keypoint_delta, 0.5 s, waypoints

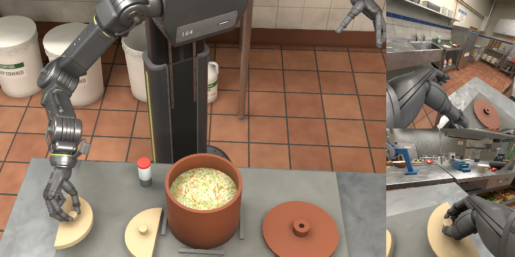R -303 1065 786, 44 78 -43, -70 0 -72, 14, tips 11 25 104, 21 51 106, 5 53 105, -8 34 49, -17 33 44. L 394 774 1097, -39 61 -69, -88 -3 47, 81, tips 13 10 103, 18 -89 104, 3 -89 105, -11 -90 102, -24 -88 86. Base. Camera 1140, -1 70 71, 100 1 0

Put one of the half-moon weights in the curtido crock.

R500492499490500492510500512t504522492i497488495m500492496r500500500l500501500 L500500501 B500500501
